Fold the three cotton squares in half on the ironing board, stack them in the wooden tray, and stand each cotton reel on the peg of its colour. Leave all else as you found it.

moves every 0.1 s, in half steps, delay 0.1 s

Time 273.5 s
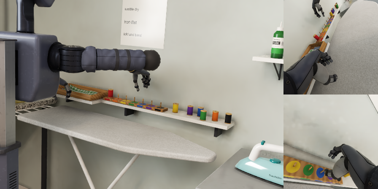C511 R507583715518597518570475566044t515517625i523576625m506576625r490540566l479539560e510536614 L389608727509600502401509487045t515483624i521423625m504424626r487422622l472421609e286568699

R565500466501502498500
R564500468
R562500467501502498500
R560500467
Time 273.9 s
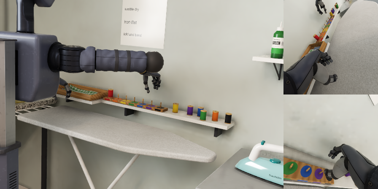C511 R520583708519596518571474565044t515517625i523576625m506576625r490540566l479539560e512537606 L389608727509600502401509487045t515483624i521423625m504424626r487422622l472421609e286568699

R558500469
R555500471
R553500473
R551500473
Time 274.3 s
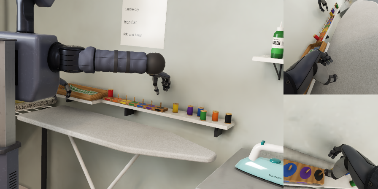C511 R534583701520596518571473565044t515517625i523576625m506576625r490540566l479539560e513537595 L389608727509600502401509487045t515483624i521423625m504424626r487422622l472421609e286568699

R547502476
R545506479
R541512481
R535522482
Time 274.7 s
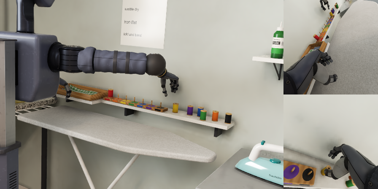C511 R543584697520596518571473565044t515517625i523576625m506576625r490540566l479539560e513538591 L389608727509600502401509487045t515483624i521423625m504424626r487422622l472421609e286568699

R531530485
R528530487
R524524489
R513514494
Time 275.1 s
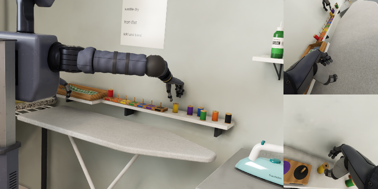C511 R550590693520596518571473565044t515517625i523576625m506576625r490540566l479539560e513539589 L389608727509600502401509487045t515483624i521423625m504424626r487422622l472421609e286568699

hold
hold
hold
hold
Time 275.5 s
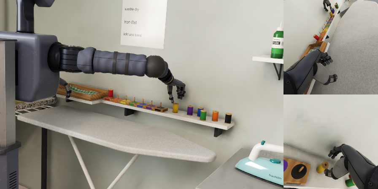C511 R551591693520596518571473565044t515517625i523576625m506576625r490540566l479539560e513539589 L389608727509600502401509487045t515483624i521423625m504424626r487422622l472421609e286568699

hold
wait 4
R499512502
R501524503501502498500
R502532501
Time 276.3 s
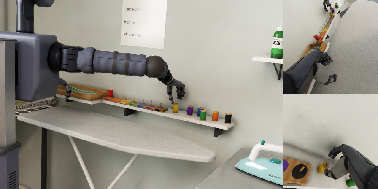C511 R550593693520596518571473565044t515517625i523576625m506576625r490540566l479539560e513540589 L389608727509600502401509487045t515483624i521423625m504424626r487422622l472421609e286568699

R500536500500500500500
R500532500
R500526500
R500516500
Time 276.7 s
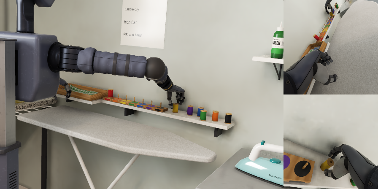C511 R551600694520596519571472564044t515517625i523576625m506576625r490540566l479539560e513542590 L389608727509600502401509487045t515483624i521423625m504424626r487422622l472421609e286568699

hold
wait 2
Rt500506500i500496500m500495500
hold
Rt500505500i500496500m500495500
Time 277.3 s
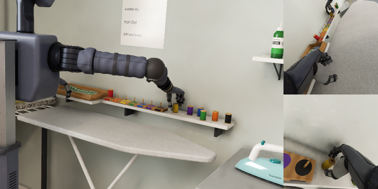C511 R551602694521596518571472564041t515518625i523575625m506575625r490540566l479539560e513542591 L389608727509600502401509487045t515483624i521423625m504424626r487422622l472421609e286568699

Rt500505500i500496500m500495500
Rt500505500i500496500m501495500
Rt500505500i500496500m501495500
Rt500501500i500496500m500499500
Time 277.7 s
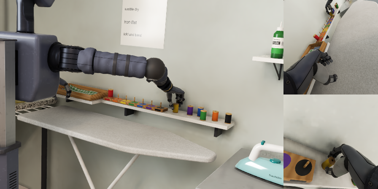C511 R551602694521596518571472564028t515525625i523569625m506568626r490540566l479539560e513542591 L389608727509600502401509487045t515483624i521423626m504424626r487422622l472421609e286568699

Rt500502499i500501500m500499499
Rt501508498i500499499m500496498r500501499l500500499
Rt501514497i499496499m500494498r500500497l500500497
Rt501515496i499493499m499493498
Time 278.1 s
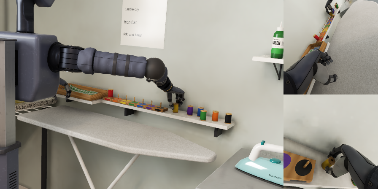C511 R551602694521596518571472564026t515526624i524568625m507567625r490540566l479539559e513542591 L389608727509600502401509487045t515483624i521423626m504424626r487422622l472421609e286568699

Rm499493498r500500497l501500497
Rm500492497r500500497
Ri499493498r500500497l501501498
Rm500493498r500500497l500500498
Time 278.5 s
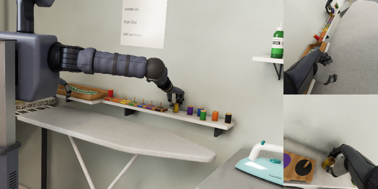C511 R551602694521596518571472564024t515528624i523568625m506566625r491540561l479539555e513542591 L389608727509600502401509487045t515483624i521423625m504424626r487422622l472421609e286568699

hold
Rr500501497l500500498
R500492500
R500480500
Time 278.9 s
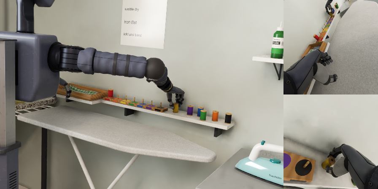C511 R551601694520596518571472564024t515528624i523567625m506566625r491540558l479539553e513542591 L389608727509600502401509487045t515483624i521423625m504424626r487422622l472421609e286568699

R500468500r499501499l500501499
R498462499
R498456499
R499452497r500501499l500501499
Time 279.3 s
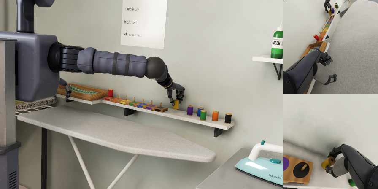C511 R551596694521596519571472565024t515528624i523567625m506566625r490541557l479540552e513541590 L389608727509600502401509487045t515483624i521423625m504424626r487422622l472421609e286568699

R495452497
R489458498
R481466504
R467476514
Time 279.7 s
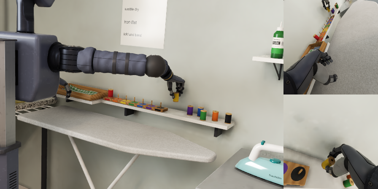C511 R549585693521596519571472564024t515528624i523567625m506566625r490542556l478541551e513538588 L389608727508600502401509487045t515483624i521423625m504424626r487422622l472421609e286568699

R451482528499498502500
R437486538
R434490538499498502500e502492537
R434496536497496501500e498492539
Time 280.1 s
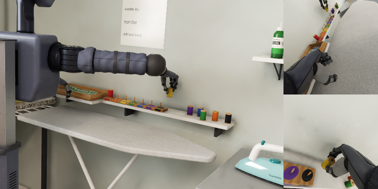C511 R540581698520596518571473565024t515528624i523567625m506566625r490542556l478541551e513538592 L389608727508600502401509487045t515483624i521423625m504424626r487422622l472421609e286568699

R436498532497496501500e497496538
R439500532498498503500e495498540
R438500533498498503500e495498540
R438500533498496503500t500514497r500501499e493496543
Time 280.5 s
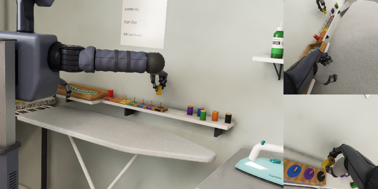C511 R525581706518597517570475567024t515528624i523567625m506566625r490542556l478541551e513537601 L389608727508600502401509488045t515483624i521423625m504424626r487422622l472421609e286568699

R438500533498496503500
R439500532499496502500
R439500532497496501500
R442500531496496502500
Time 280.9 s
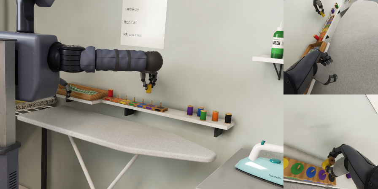C511 R510581714516597516568477570024t514527625i523567625m506566625r490543556l478541551e510536613 L389608727509600502401509487045t515483624i521423625m504424626r487422622l472421609e286568699

R444500531
R445500529499498502500
R448500528
R452500526
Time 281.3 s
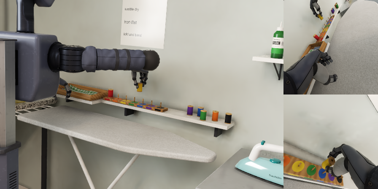C511 R498581721514598515567480571024t514527625i523567625m506566625r490543556l478541551e507536623 L389608727508600502401509487045t515483624i521423625m504424626r487422622l472421609e286568699

R458502525
R460504524
R464510522
R468516520
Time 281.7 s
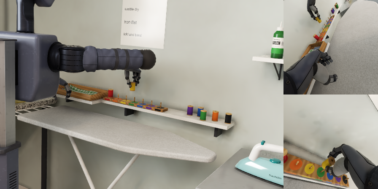C511 R489582726514598515567480571024t514527625i523567625m506566625r490543556l478541551e504536629 L389608727508600502401509487045t515483624i521423626m504424626r487422622l472421609e286568699

R472520518
R476520515
R483516511
hold
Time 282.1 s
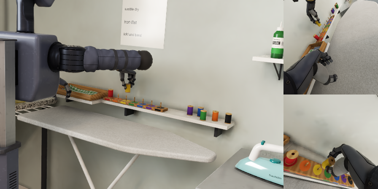C511 R483586730514598515567480572024t514527625i523567625m506566625r490543556l478541551e501538635 L389608727509600502401509487045t515483624i521423625m504424626r487422622l472421609e286568699

hold
hold
hold
hold
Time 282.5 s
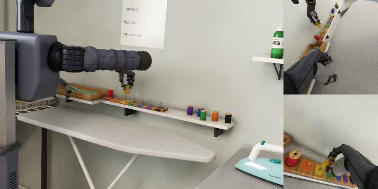C511 R482586731514598515567480571024t514527625i523567625m506566625r490543556l478541551e500539636 L389608727509600502401509488045t515483624i521423625m504424626r487422622l472421609e286568699

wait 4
R498504496
R497510493
R499514494
R501516498
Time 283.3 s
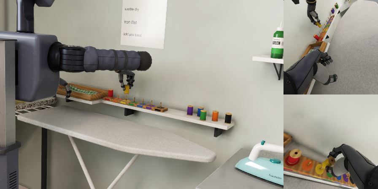C511 R482588730514598515567479572024t514527625i523567625m506566625r490543556l478541551e501539635 L389608727509600502401509487045t515483624i521423625m504424626r487422622l472421609e286568699

R500520500
R500522500
R500520500
R500520500
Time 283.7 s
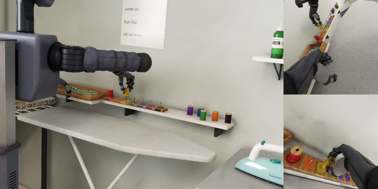C511 R482592730514598515567480571024t514527625i523567625m506566625r490543556l478541551e501541635 L389608727509600502401509487045t515483624i521423625m504424626r487422622l472421609e286568699

R498520499
R498518499
R500514500
R500510500
